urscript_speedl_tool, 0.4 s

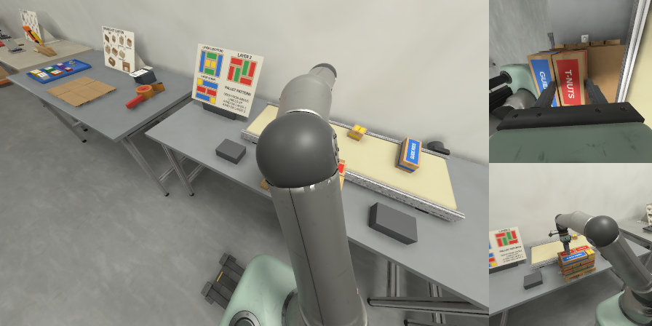R 178 417 409, -16 95 -27, 48 31 82, 60. Base. Camera 550, 0 78 63, 100 0 0

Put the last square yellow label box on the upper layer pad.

speedl(in_tool([-0.001, -0.005, -0.054, 0.00, -0.01, -0.02]), a=5)
rq_move(116)
set_base([0.000, 0.000, 0.000])
